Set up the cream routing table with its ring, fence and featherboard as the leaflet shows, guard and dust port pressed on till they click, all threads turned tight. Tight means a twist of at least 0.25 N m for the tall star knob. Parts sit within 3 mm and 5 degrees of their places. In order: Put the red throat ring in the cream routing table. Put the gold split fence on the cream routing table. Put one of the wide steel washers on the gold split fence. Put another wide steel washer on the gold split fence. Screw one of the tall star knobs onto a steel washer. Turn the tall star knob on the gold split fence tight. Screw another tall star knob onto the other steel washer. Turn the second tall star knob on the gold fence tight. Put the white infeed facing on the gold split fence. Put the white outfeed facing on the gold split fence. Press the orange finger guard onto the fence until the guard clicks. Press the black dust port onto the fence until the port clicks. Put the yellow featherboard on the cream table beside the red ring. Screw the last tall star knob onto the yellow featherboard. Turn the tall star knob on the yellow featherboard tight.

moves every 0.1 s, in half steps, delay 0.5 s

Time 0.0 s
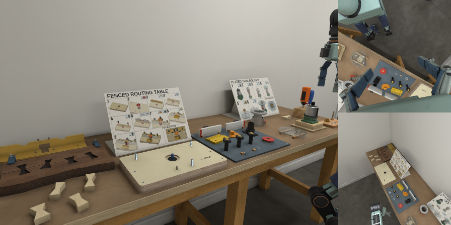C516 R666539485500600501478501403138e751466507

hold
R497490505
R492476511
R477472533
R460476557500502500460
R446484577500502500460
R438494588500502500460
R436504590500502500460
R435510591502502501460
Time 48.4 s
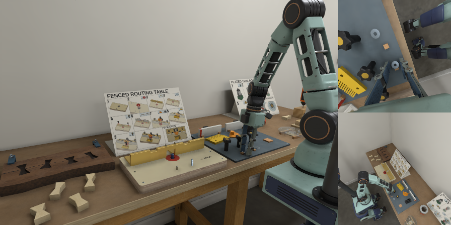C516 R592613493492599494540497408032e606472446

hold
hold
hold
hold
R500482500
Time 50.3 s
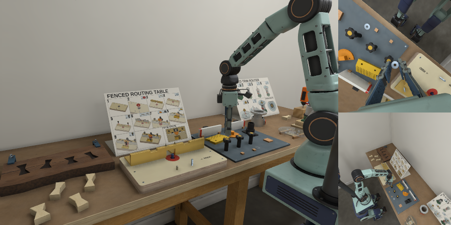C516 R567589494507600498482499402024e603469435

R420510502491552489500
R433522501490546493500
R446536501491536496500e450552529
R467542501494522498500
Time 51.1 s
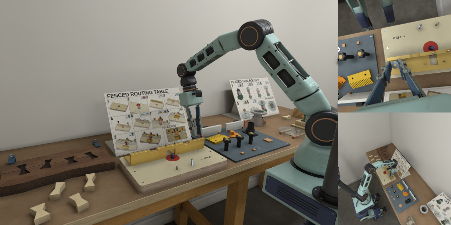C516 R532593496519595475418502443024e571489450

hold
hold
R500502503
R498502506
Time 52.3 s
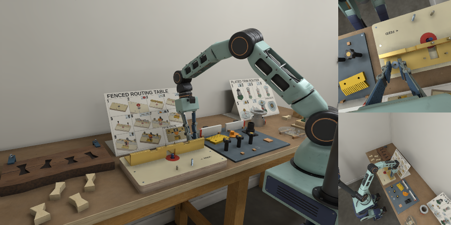C516 R529600498518594472414501449024e565496454

R500512500
R500504500
hold
hold
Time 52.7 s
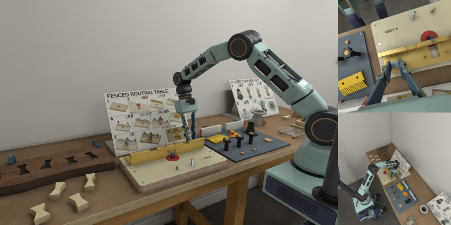C516 R529602499518595473414501449024e565497455

R500500500500500500510
R500500500500500500508
hold
hold
hold
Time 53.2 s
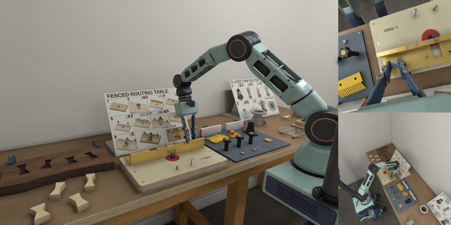C516 R529604499518594472414501449024e564498456

hold
R500482500
R500464500
R509446501500498500500
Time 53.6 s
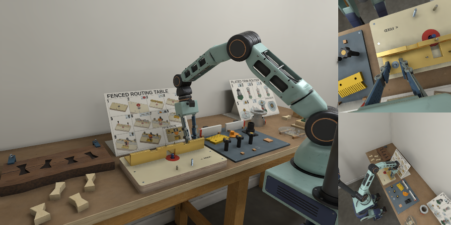C516 R529604499518595473414501449032e564498456

R525440503500496500500
R551448507500492500500
R576462510500488500500
R594478513502486501500
R603492514502486501500
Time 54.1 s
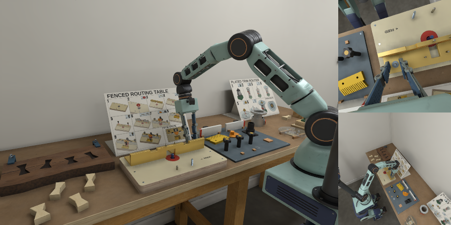C516 R529600499518595473414501449032e565497455

R606498514502484501500
R604500515502484501500
R603498514500484500500
R603498514501484498500
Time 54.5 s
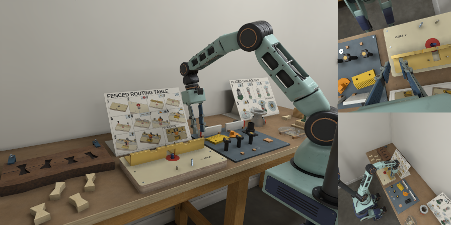C516 R539589500519595474417501444032e573488452

R604500515503484500500
R603500514502484501500
R604504515502484501500e534486490
R604508515502484501500
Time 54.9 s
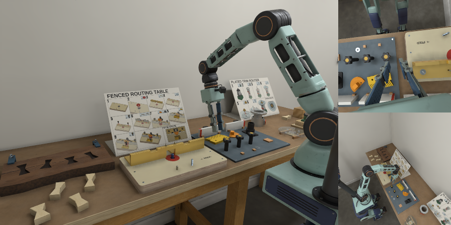C516 R562588502520596478424500435032e585480449

R601522513500484500500
R591536513501486498500
R572556509501488498500
R550566506503492500500
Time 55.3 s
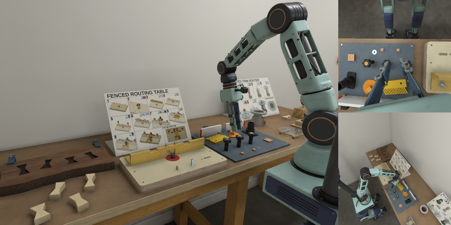C516 R585588504521596481433500426032e595475447

R525560503
R507544500501498498500
R500524500
hold
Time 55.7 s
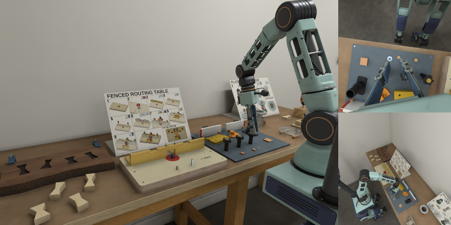C516 R607593507522596484442500419032e600474448

hold
hold
hold
R502514501
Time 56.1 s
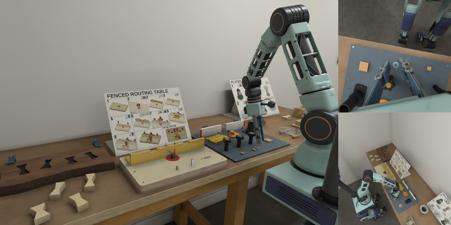C516 R614606507523596485445500416032e599477455

R502528501500500503500
R502528501
R500520500
R498514499
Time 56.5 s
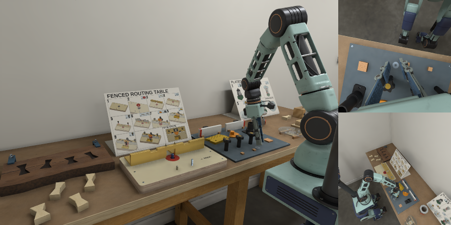C516 R613606508523596486445501416032e598478455

R500510500
R500508500
hold
hold
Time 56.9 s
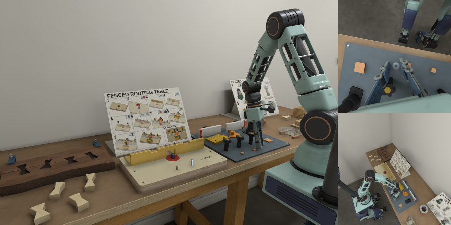C516 R614612508522597486445500416032e597480458

R500508500498500499490
hold
hold
R500508497500500500500
R500508497500502500500
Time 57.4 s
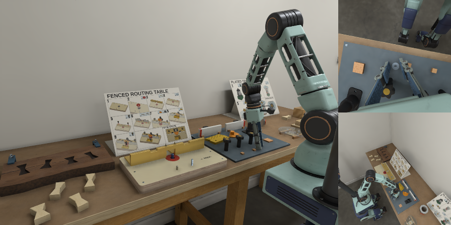C516 R614612508521597486445500416032e597480459

R500508497500512500500
R500508497500522500500
R498508499500528500500
R498508499498532499500
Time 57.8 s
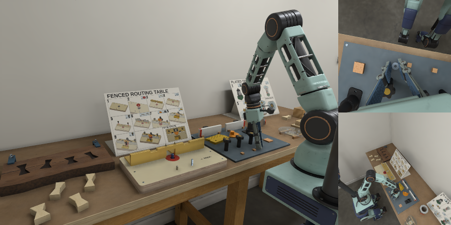C516 R614612508522596485445500416023e597480459

R498508499500532500500
R498508499500532500500
R500508497500532500500
R498508499500526500500
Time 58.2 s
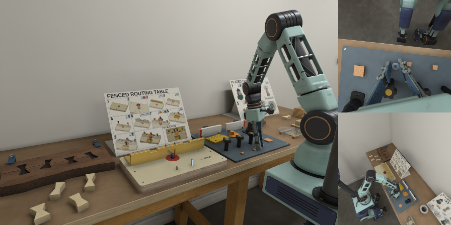C516 R614612508520597483436500423023e597480459

R501508498500506500500
R501508498498484499500
R503508500498472499500
R503508500498468499500
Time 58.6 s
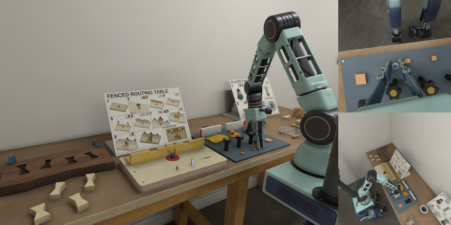C516 R613612508515597479420500440023e597482461

R503508500500468500500
R501508498500468500500
R501508498498468499500e490498493
R502506497498472499500
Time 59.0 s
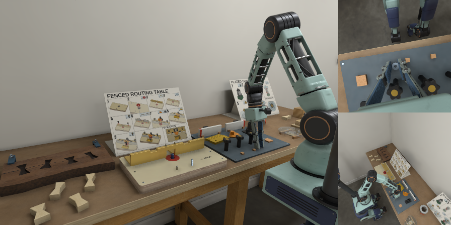C516 R613612508516597480422500437023e597482461

R502496497500484497500
R502486497
R501472498
R502468501
